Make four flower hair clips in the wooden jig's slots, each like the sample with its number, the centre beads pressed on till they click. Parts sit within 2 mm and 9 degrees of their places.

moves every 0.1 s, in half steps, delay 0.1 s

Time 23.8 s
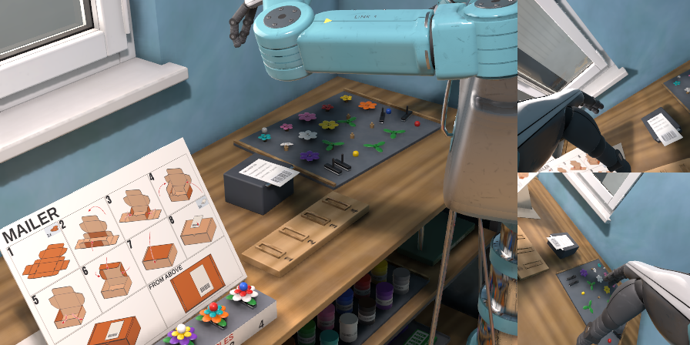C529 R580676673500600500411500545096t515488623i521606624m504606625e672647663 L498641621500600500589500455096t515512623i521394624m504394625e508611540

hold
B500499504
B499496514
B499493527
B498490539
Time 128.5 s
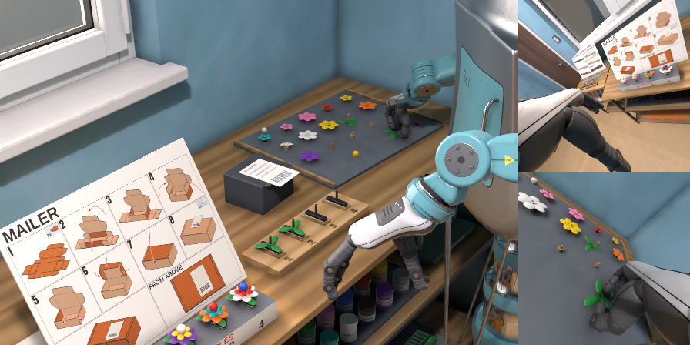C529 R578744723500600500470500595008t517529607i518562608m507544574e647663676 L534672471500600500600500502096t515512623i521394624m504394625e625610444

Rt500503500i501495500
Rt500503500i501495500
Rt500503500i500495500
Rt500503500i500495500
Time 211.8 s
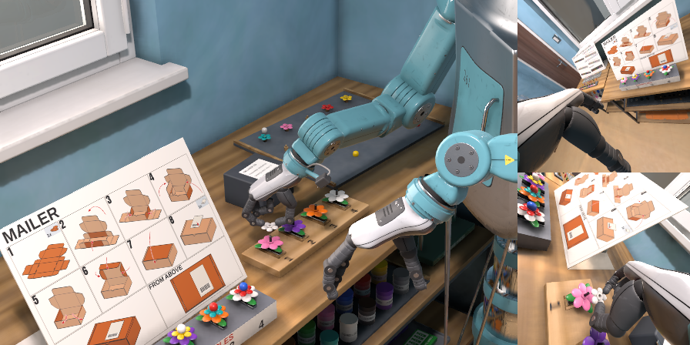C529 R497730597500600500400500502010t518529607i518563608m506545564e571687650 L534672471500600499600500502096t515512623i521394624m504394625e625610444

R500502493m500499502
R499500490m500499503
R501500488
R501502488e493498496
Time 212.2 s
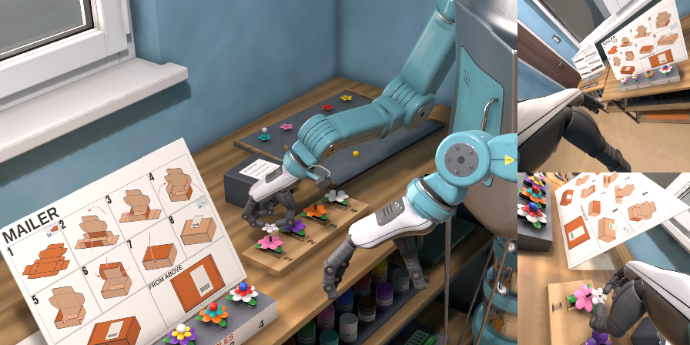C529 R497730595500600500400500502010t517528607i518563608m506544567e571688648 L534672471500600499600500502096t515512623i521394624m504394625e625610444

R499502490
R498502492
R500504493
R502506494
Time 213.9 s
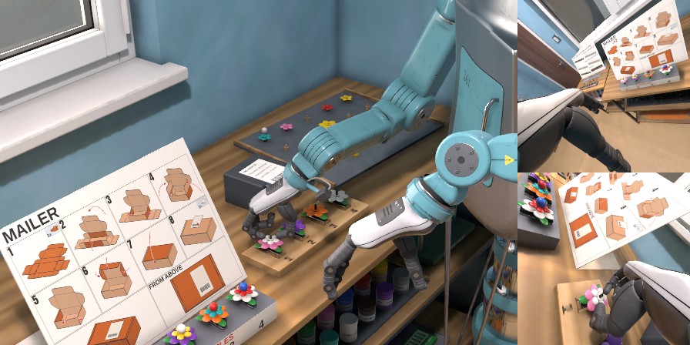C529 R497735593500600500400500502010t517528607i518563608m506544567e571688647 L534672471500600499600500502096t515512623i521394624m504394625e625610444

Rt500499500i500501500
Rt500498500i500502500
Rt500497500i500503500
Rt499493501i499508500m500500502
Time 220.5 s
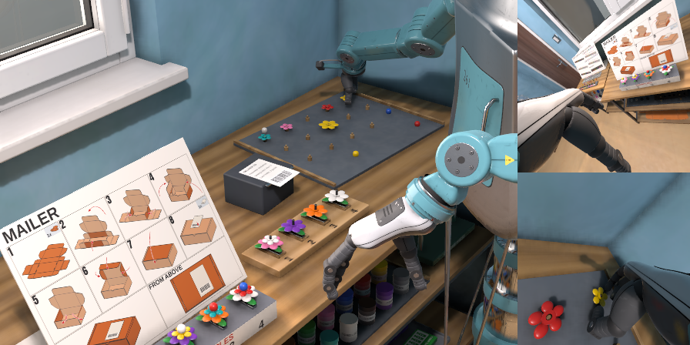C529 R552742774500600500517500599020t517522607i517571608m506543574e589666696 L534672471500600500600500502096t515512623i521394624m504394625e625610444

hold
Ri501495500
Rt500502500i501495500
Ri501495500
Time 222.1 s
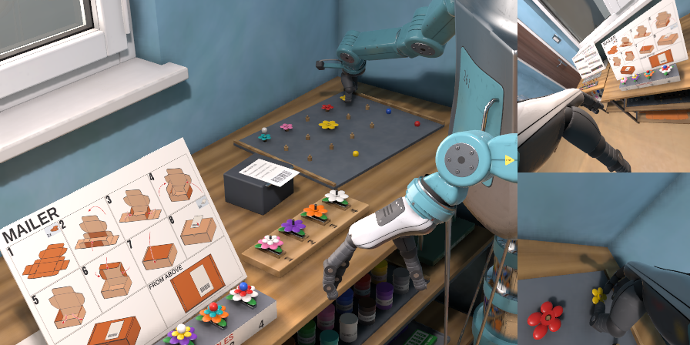C529 R552742774500600500517500599009t518529607i518563608m506544567e589666696 L534672471500600499600500502096t515512623i521394624m504394625e625610444

R497466493
R489454466500496500500
R484454437500492500500e572510493
R479466412500484500500
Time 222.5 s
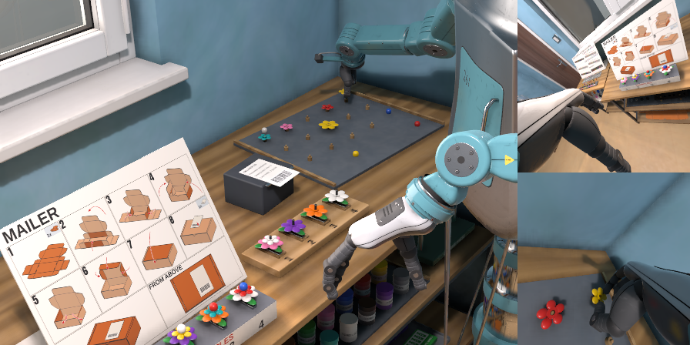C529 R550734767500600501514499599009t518529607i518563608m506544565e600668695 L534672471500600499600500502096t515512623i521394624m504394625e625610444

R474478399498474499500
R472484393498468499500
R470486394497466501500
R470486394497466501500
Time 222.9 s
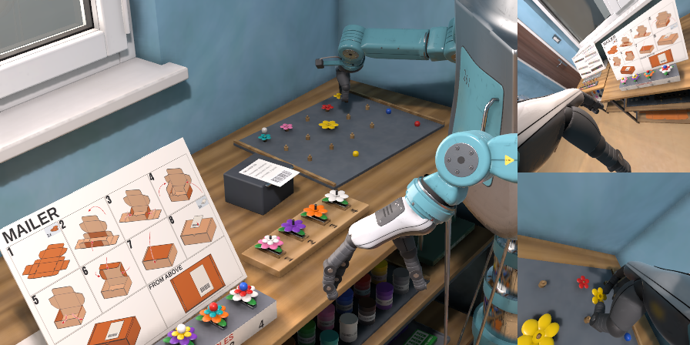C529 R544729743500600501491499600009t518529607i518563608m506544565e613671690 L534672471500600499600500502096t515512623i521394624m504394625e625610444

R471488392498464499500e537502488
R472488393498464499500e530498491
R472488393497464501500e523500491
R470488394497464501500e516502491
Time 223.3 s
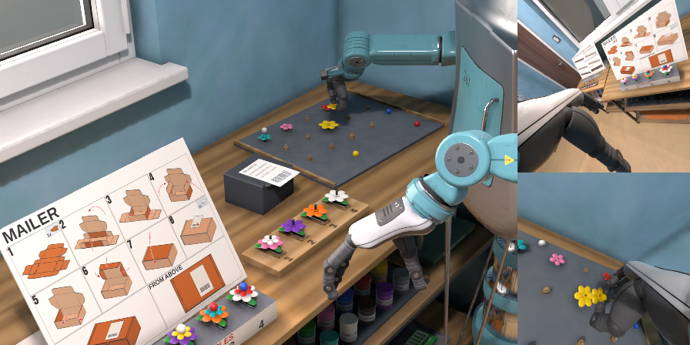C529 R539726724500600500469500595009t518529607i518563608m506544565e619671688 L534672471500600499600500502096t515512623i521394624m504394625e625610444

R470488394500464500500e509502494
R470486394500464500500e502502497
R472486393498464499500e497504498
R471486395498464499500e488506499
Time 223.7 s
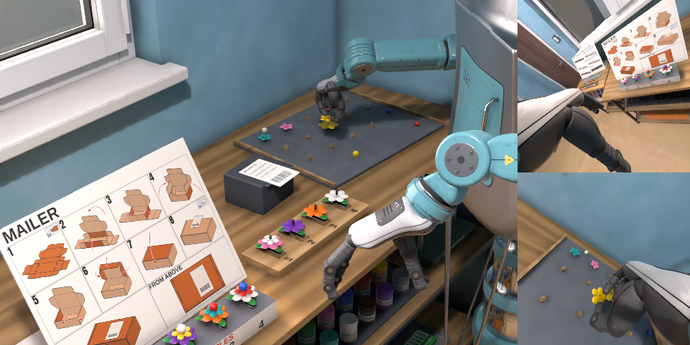C529 R532723698500600501442500582009t518529607i518563608m506544565e620672687 L534672471500600499600500502096t515512623i521394624m504394625e625610444

R471486395497464501500e483506501
R471486395497466501500e477508499
R471486395500466500500e469512496
R471486395500464500500
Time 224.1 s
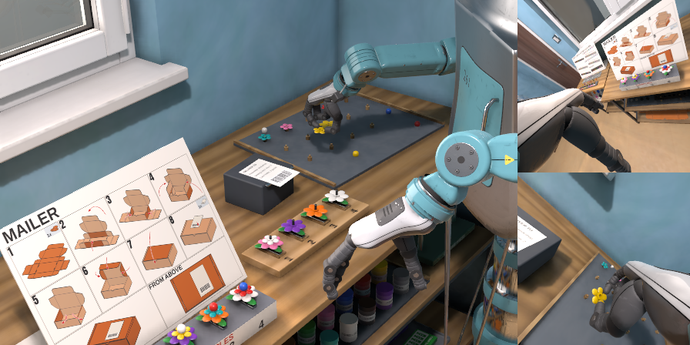C529 R527720679500600501426500567009t518529607i518563608m506544565e615674686 L534672471500600499600500502096t515512623i521394624m504394625e625610444

R471488395498464499500
R470490394497464501500
R471492395497466501500
R472496393498466499500
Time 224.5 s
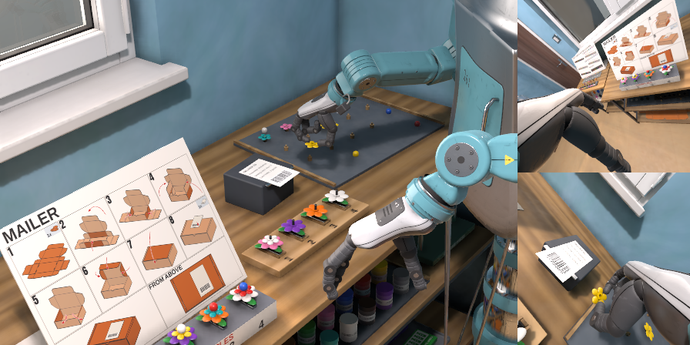C529 R520718654500600500410500543009t518529607i518563608m506544565e606679683 L534672471500600499600500502096t515512623i521394624m504394625e625610444

R472498393498464499500e446522474
R471504395500464500500e446520469
R471508395499464502500e449522461
R471514395497466501500e452522454
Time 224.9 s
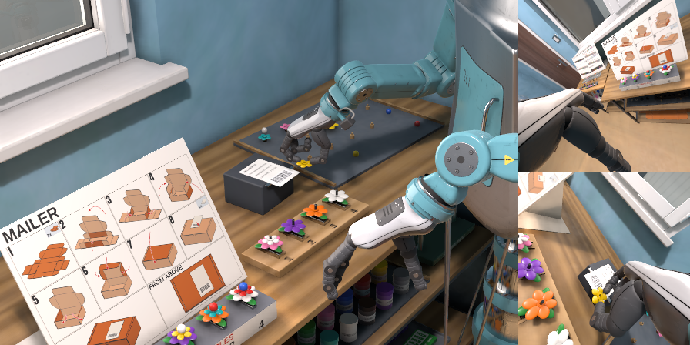C529 R515719634500600501402500522009t518529607i518563608m506544565e594684675 L534672471500600499600500502096t515512623i521394624m504394625e625610444

R472522397498470499500e455520449
R474532406498478499500e462520446
R479540419499486502500e472518448
R488542446
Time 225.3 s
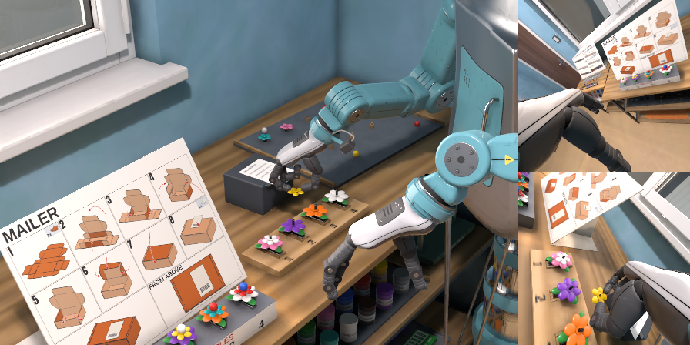C529 R510725614500600501400500505009t518529607i518563608m506544565e586688664 L534672471500600499600500502096t515512623i521394624m504394625e625610444

R493536474
R498522492t499502498i501495499m500501499
hold
hold
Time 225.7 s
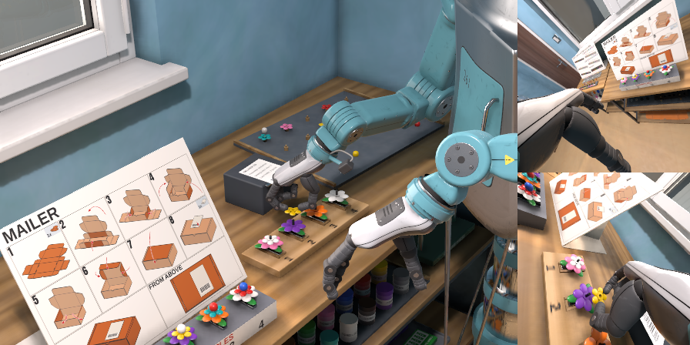C529 R509730611500600500400500504010t517529606i518563609m506544564e586689661 L534672471500600499600500502096t515512623i521394624m504394625e625610444

R500500500
hold
R499500497
R500500493
R501500488
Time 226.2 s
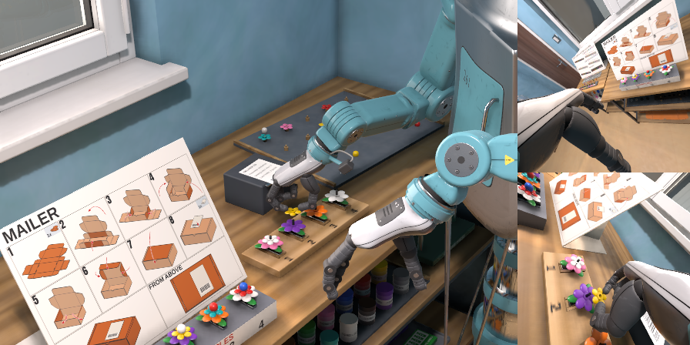C529 R509730610500600500400500504010t517529606i518563609m506544564e586689660 L534672471500600499600500502096t515512623i521394624m504394625e625610444

R501502488
R499504490
R498504492
R500506493
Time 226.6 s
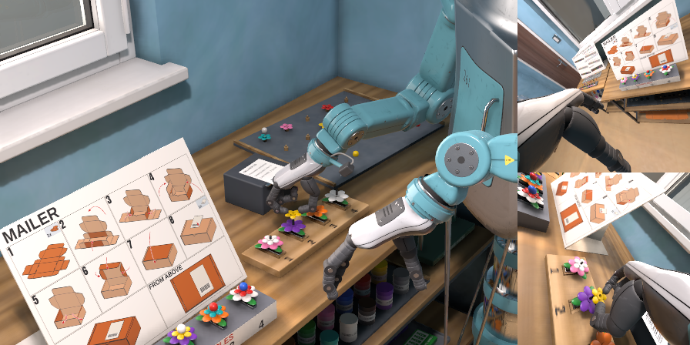C529 R509731608500600500400500504010t517529606i518563609m506544564e585690658 L534672471500600499600500502096t515512623i521394624m504394625e625610444

R501508496
R501508498
R500508500
R500510500
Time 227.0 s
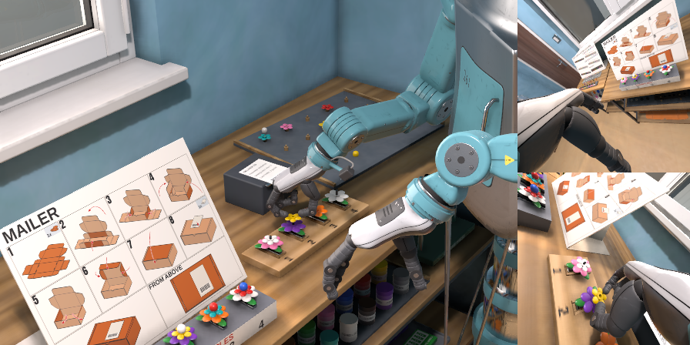C529 R509732607500600500400500504010t517529606i518563609m506544564e586690658 L534672471500600499600500502096t515512623i521394624m504394625e625610444

R500510500
R500510500
R500510500
R500508500
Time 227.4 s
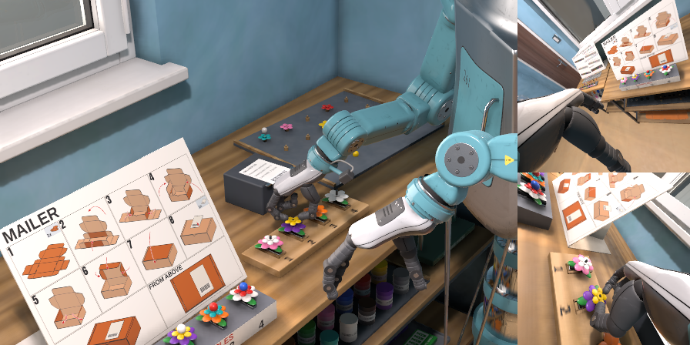C529 R509734607500600500400500504010t517529606i518563609m506544564e586690658 L534672471500600499600500502096t515512623i521394624m504394625e625610444

hold
hold
hold
Rt500501499i500497498
Rt500501500i500499500
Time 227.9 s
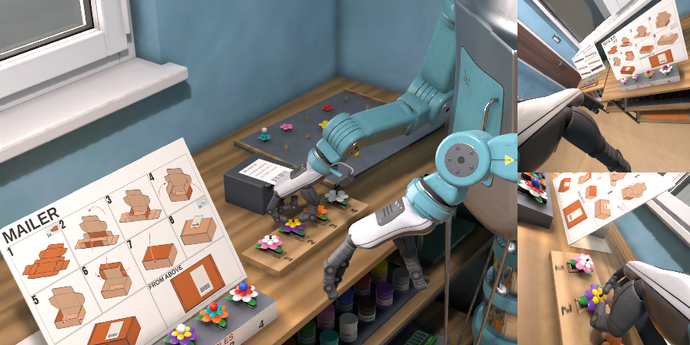C529 R509735607500600500400500504010t517529606i518563609m506544564e586690658 L534672471500600499600500502096t515512623i521394624m504394625e625610444

Rt500499500i500501500
Rt500498500i500502500
Rt500497500i500503500
Rt499495500i499506499m500500502
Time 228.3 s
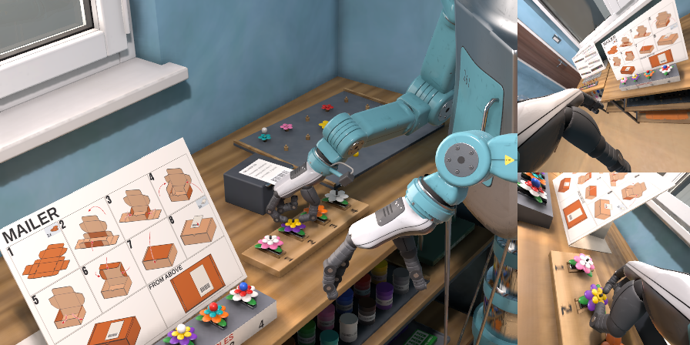C529 R509735607500600500400500504013t517527606i518565609m506544564e586690658 L534672471500600499600500502096t515512623i521394624m504394625e625610444

Rt499494500i499507499m500499505
Rt500496500i499505499m500499507
Rm500500506
Rm500500505
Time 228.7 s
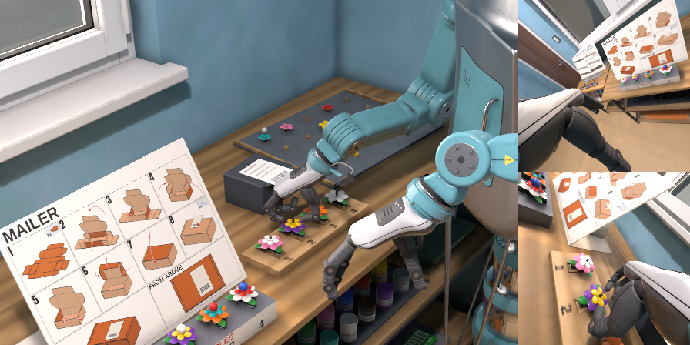C529 R509735607500600500400500504021t517522606i517572608m506543571e586690658 L534672471500600499600500502096t515512623i521394624m504394625e625610444

R500494500
R500476500
R497456512
R493442539500502500500
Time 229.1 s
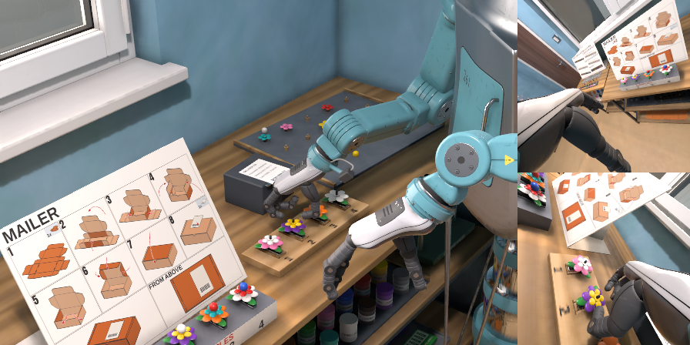C529 R508730608499600500400499504021t517522606i517572608m506543574e585690659 L534672471500600500600500502096t515512623i521394624m504394625e625610444

R492440567
R489450589499504497500e498472568
R488466602
R485478610500504500500
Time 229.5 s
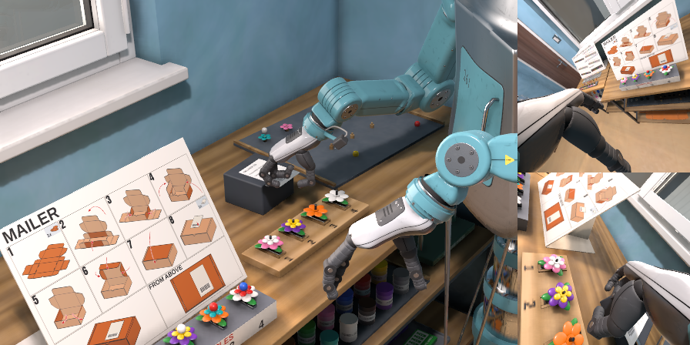C529 R506720625500600500400500507021t517522606i517572608m506543574e585684671 L534672471500600499600500502096t515512623i521394624m504394625e625610444

R487486611500504500500
R487492611500506500500
R485498613
R485500613502504501500
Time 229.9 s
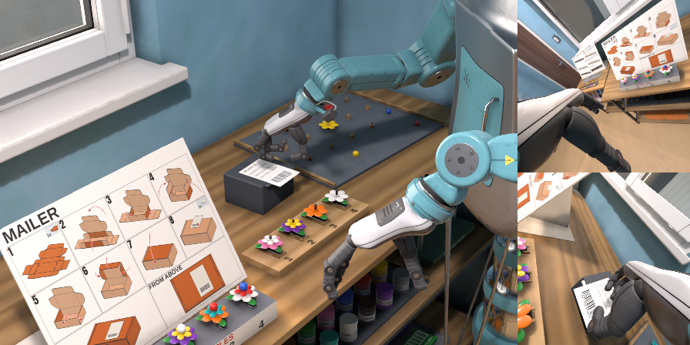C529 R503718652500600500400500510021t517522606i517572608m506543574e590676685 L534672471500600500600500502096t515512623i521394624m504394625e625610444

R485500613502504501500
R485502613500506500500
R485504613500506500500
R485510613
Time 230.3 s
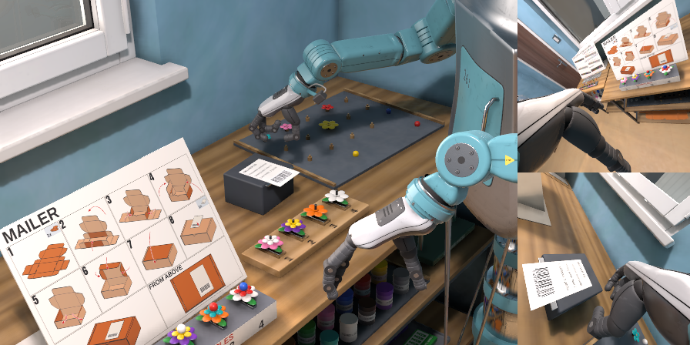C529 R500719675500600500401500513021t517522606i517572608m506543574e593667695 L534672471500600500600500502096t515512623i521394624m504394625e625610444

R485516610500504500500
R486524608500506500500
R487530607
R487534607502504501500
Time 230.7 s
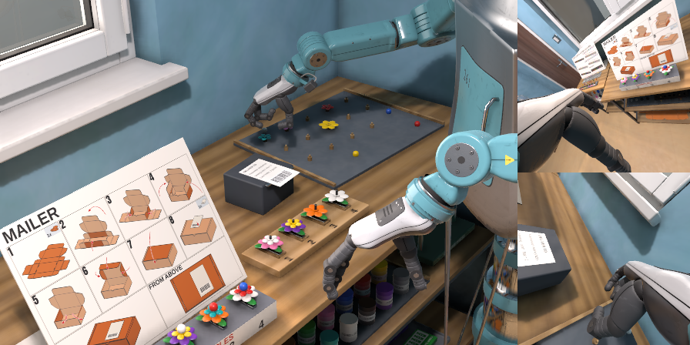C529 R497723695500600499401500516021t517522606i517572608m506543574e592661700 L534672471500600500600500502096t515512623i521394624m504394625e625610444

R485536605502506501500
R487536599
R490534584
R493532558
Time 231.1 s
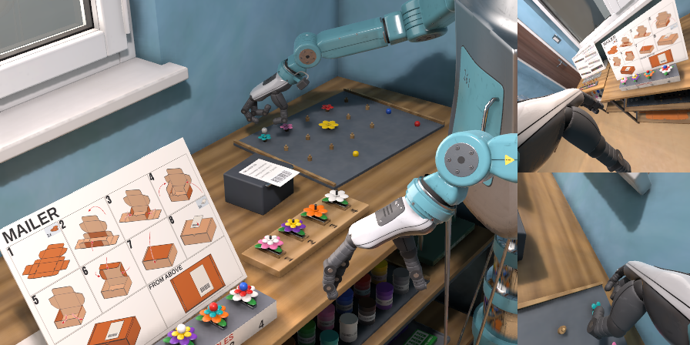C529 R494730716500600500402500518021t517522606i517572608m506543574e585659700 L534672471500600499600500502096t515512623i521394624m504394625e625610444

R496528531
hold
hold
hold
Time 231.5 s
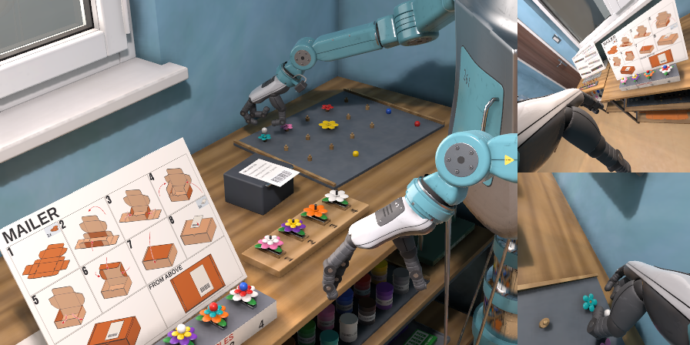C529 R494734720500600500402500518021t517522606i517572608m506543574e582661698 L534672471500600499600500502096t515512623i521394624m504394625e625610444

R502512501
R502522501
R500528500
R500528500500502500500
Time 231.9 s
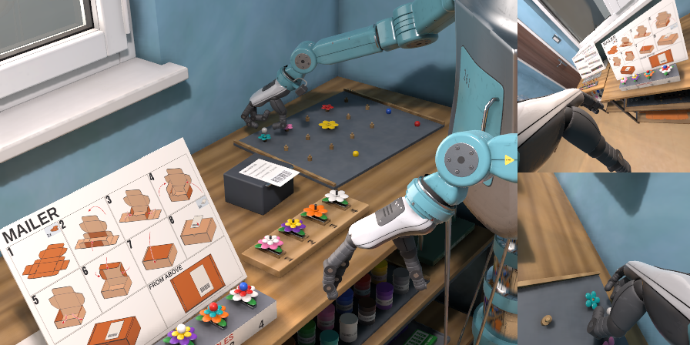C529 R494738720500600500402500519021t517522606i517572608m506543574e581663696 L534672471500600499600500502096t515512623i521394624m504394625e625610444

R500528500
R500522500
R501514498
hold
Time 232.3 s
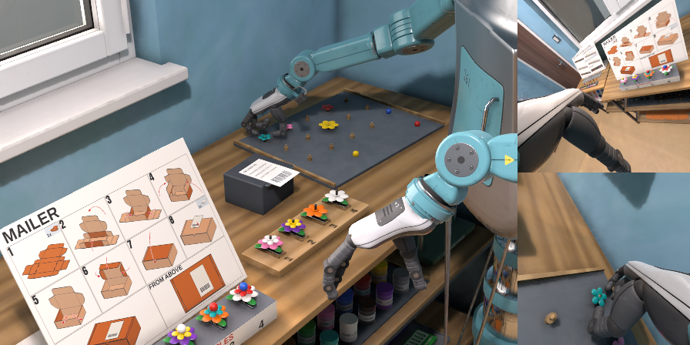C529 R494742720500600500402500519021t517522606i517572608m506543574e579665694 L534672471500600499600500502096t515512623i521394624m504394625e625610444

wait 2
Rt500503500i500497500
Rt500505500i500495500
hold
Ri500495500
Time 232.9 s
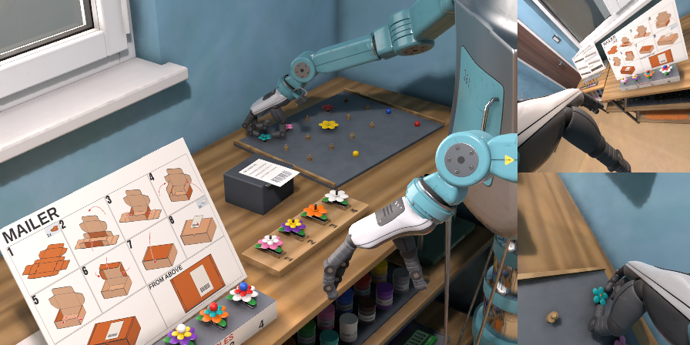C529 R494742720500600500402500519015t517526606i517568608m506543574e579665694 L534672471500600499600500502096t515512623i521394624m504394625e625610444

Rt500502500i500495500
Ri501495500
Rt500502500i500500499
Rt501503500
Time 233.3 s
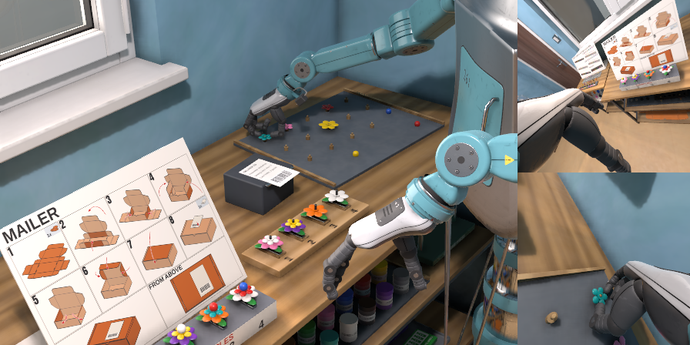C529 R494742720500600500402500519011t517528607i518564608m506543574e579665694 L534672471500600499600500502096t515512623i521394624m504394625e625610444

Rt501500500i500499500
Rt500500499i500496499m500500499
Rt500501499i501494499m500500497
Rt500501499i501496499
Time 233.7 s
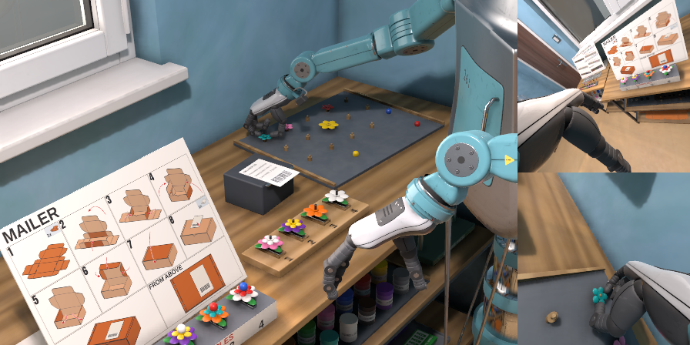C529 R494742720500600500402500519010t517529606i518563608m506543572e579665694 L534672471500600499600500502096t515512623i521394624m504394625e625610444

Rt500502499m500500497
R500502500i500497499m500500497
Rt500502499i500496498m500500497
Rm500500497
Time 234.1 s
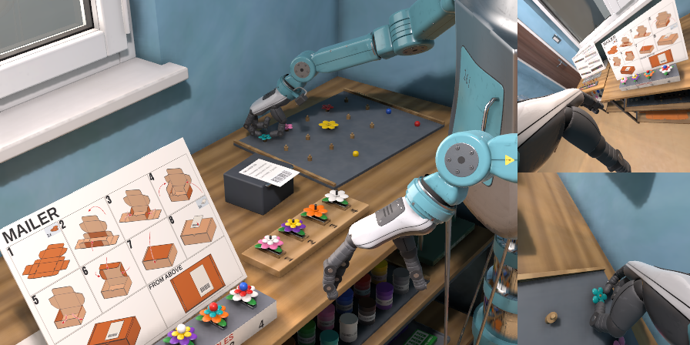C529 R494742720500600500402500519009t518529606i518563608m506544569e579665694 L534672470500600500600500502096t515512623i521394624m504394625e625610444

R500492500t500502499m500500497
R501474498
R504454483i501496499m500501498
R512444453500498500500t500501499i501497499m500501500
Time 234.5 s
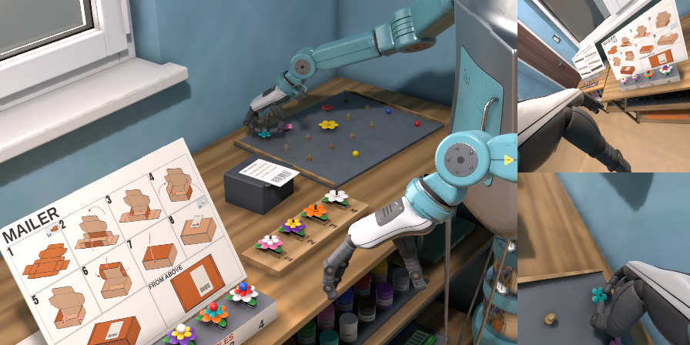C529 R495736717500600500402500519009t518529606i518564608m507544565e582662697 L534672471500600500600500502096t515512623i521394624m504394625e625610444

R521444425500496500500m500500501
R526452407500494500500i500497499m500500502
R528460399498494499500
R531464396498494499500i500496498
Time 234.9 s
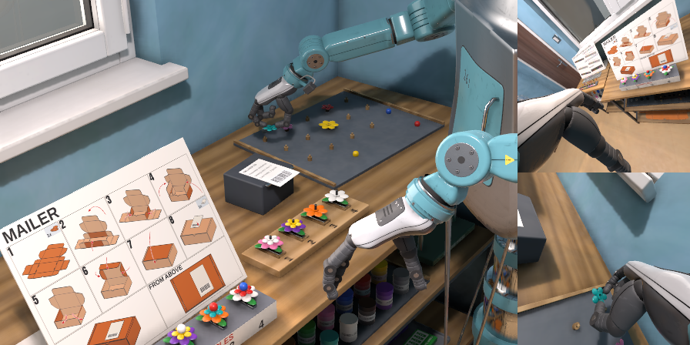C529 R499727701500600501401500516009t518529606i518564608m506544567e593659701 L534672471500600500600500502096t515512623i521394624m504394625e625610444

R529466395498494499500t500502499m500500499
R529468395498494499500i501495498
R529472395500494500500m500500498
R530480393500494500500
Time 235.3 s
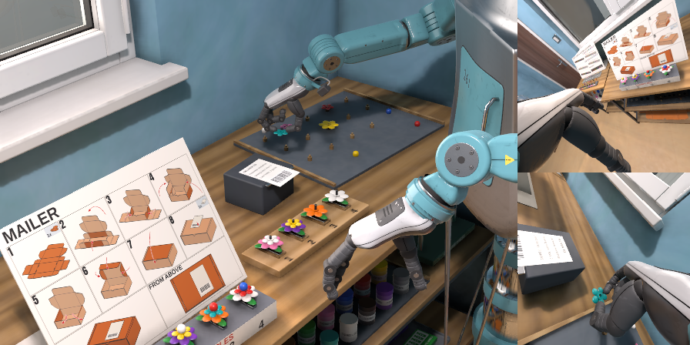C529 R507719676500600501401500511010t518529607i518563608m507544566e599663699 L534672471500600499600500502096t515512623i521394624m504394625e625610444

R528486392498494499500
R528492392498494499500
R531498391500494500500
R531500391500494500500
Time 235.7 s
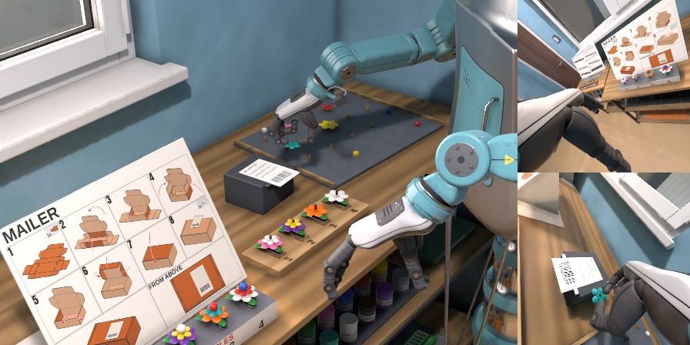C529 R512718656500600500400500508010t518529607i518563608m507544565e600671692 L534672471500600499600500502096t515512623i521394624m504394625e625610444

R531504391498494499500
R530508390498494499500e489544447
R527522398498494499500
R523542414500494500500
